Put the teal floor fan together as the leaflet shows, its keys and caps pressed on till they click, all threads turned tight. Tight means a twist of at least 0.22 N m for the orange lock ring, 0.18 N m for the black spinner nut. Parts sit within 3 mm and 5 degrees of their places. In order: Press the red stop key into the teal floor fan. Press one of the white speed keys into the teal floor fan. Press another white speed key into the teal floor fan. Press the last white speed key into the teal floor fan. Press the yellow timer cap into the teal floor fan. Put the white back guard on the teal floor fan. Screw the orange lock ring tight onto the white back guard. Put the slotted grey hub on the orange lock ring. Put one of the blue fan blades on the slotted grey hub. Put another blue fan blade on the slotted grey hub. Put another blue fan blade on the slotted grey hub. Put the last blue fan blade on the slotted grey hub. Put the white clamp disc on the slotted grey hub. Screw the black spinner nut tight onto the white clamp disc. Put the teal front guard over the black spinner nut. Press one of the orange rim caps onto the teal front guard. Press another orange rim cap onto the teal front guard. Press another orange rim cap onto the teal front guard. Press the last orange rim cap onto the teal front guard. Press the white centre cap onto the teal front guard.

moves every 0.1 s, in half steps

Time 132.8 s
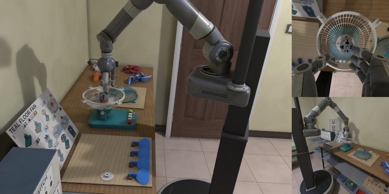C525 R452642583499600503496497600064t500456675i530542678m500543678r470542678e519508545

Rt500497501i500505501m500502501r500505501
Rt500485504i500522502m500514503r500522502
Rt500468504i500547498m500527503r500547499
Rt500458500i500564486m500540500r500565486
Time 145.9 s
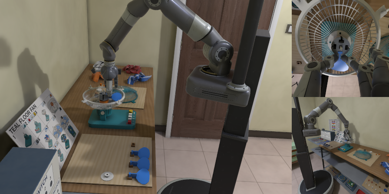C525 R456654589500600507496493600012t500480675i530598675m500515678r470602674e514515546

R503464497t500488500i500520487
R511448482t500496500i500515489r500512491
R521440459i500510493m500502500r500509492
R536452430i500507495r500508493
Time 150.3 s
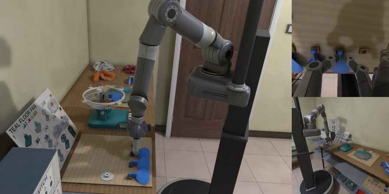C525 R500692504500600503502497600000t500486675i530617663m500508677r470617663e520526502

R500486500i500492506r500492506
R500474500i500492505r500492505
R496454506500496500500i500492505r500492505
R490434516500490500500i500492505r500492505
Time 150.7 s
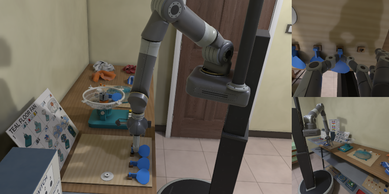C525 R499686505500600503501497600000t500486675i530607670m500508677r470607670e524521502

R479418536500478500500i500492505r500492504
R471408556500466500500
R463408568501460497500
R460412571501458497500r500495502
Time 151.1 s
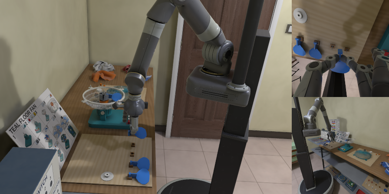C525 R493666516499600502477497597000t500486675i530600675m500508677r470599674e532506512

R459414574502456499500
R459414574500456500500
R457418577500456500500
R454424581502454499500
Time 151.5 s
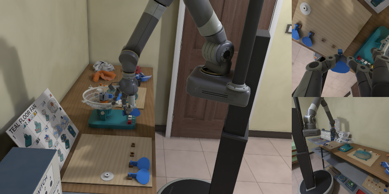C525 R484647532497600502446497584000t500486675i530599675m500508677r470595676e538495527

R450436587501454497500
R446450593501454497500
R444468599500454500500
R441482602500454500500
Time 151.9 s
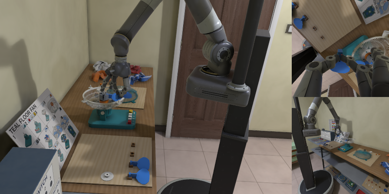C525 R472636553497600501419497559000t500486675i530599675m500508677r470595676e538492541

R442492604500456500500
R441498605500456500500
R441502605501456502500
R441502605501458502500
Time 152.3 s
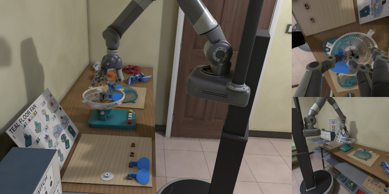C525 R459635576497600500404498528000t500486675i530599675m500508677r470595676e530498556

R442502604501458502500
R444510599501458502500
R460534571500470500500
R478556539500484500500
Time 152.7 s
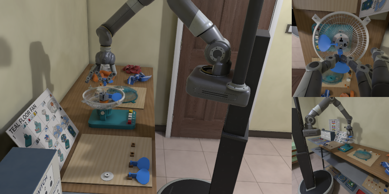C525 R448638596498600499400498499000t500486675i530599675m500508677r470595676e522509569

R491554513
R496540502502498504500
R502520499
hold
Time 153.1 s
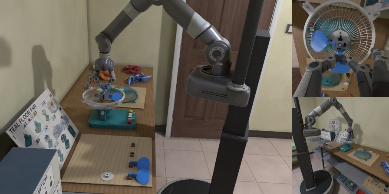C525 R446648598498600499400498496000t500486675i530599675m500508677r470595676e518514572

hold
hold
R502502499501504502500
R504502498501506506500
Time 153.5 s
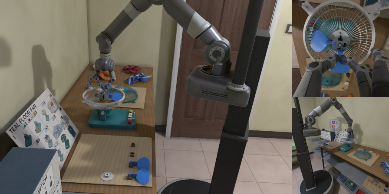C525 R447648598496600500400496497000t500486675i530599675m500508677r470595676e519514572

R504502498501506506500
R504502498500504504500
R502506499
R500506500
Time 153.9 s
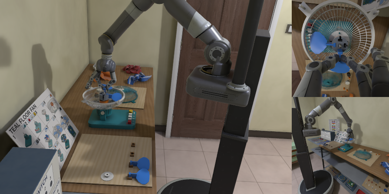C525 R447649598493600500400493500000t500486675i530599675m500508677r470595676e520512572

R500506500
R500506500
R500506500
R500506500
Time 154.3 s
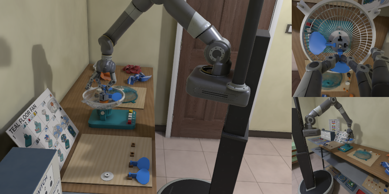C525 R447650598493600500400493500000t500486675i530599675m500508677r470595676e519513572

hold
hold
hold
R499502498500494500500
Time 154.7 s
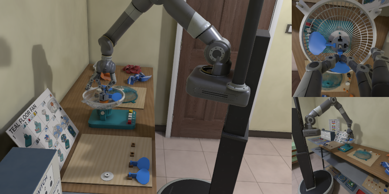C525 R447650598493600500400493499000t500486675i530599675m500508677r470595676e519513572

R497506499500490500500
R497508499500492500500
R497510499500494500500
R500512500
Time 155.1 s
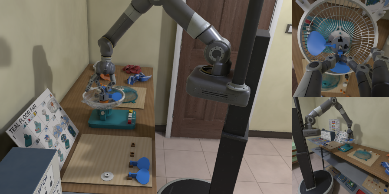C525 R446652598493600500400493494000t500486675i530599675m500508677r470595676e518515573

R500514500
R500512500
R500508500
hold
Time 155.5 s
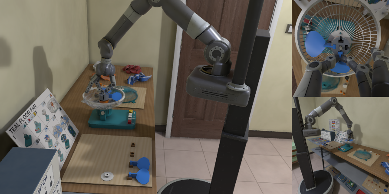C525 R446655598493600499400493493000t500486675i530599675m500508677r470595676e517516574

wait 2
Rt500511496m500481491
R502498499t500501500m500499500
Rt500498500m500501500
Rt500497499m500502499
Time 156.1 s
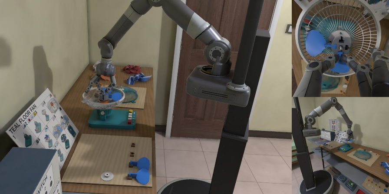C525 R447654598493600499400493493002t500485675i530599675m500510679r470595676e518516574

R499500498t500497499m500503499
R499496498t500492500i500507496m500511500r500509496
R500480500t500482501i500514491m500520500r500517491
R503464497500502500500t500480501i500515491m500517500r500517490
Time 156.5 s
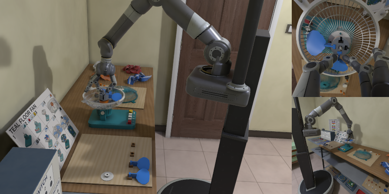C525 R446653598493600499400493493020t500476675i530605672m500520678r470603672e518515573

R510450480500508500500t500490500i500514490m500509500r500516489
R521444455500516500500t500500501i500512490m500502500r500514489
R534454425499528498500t500504500i500509492r500511492
R545470402499536498500i500506495
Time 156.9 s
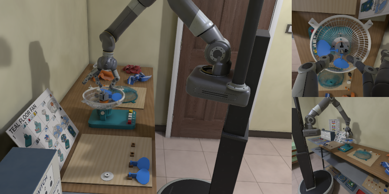C525 R451642588493600500400493506037t500468676i530621660m500529678r470622659e525505565

R550482393501540497500r500503498
R550490393501540497500i500502499
R551496391499538498500
R551498391498538496500
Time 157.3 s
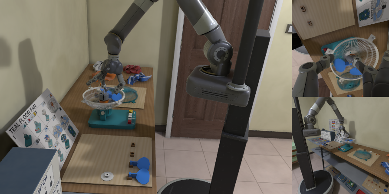C525 R462639564493600502407493536036t500469676i530625657m500529678r470624658e532497548

R549500391498540496500
R549502391499540498500
R550510393499540498500
R551522395499540498500
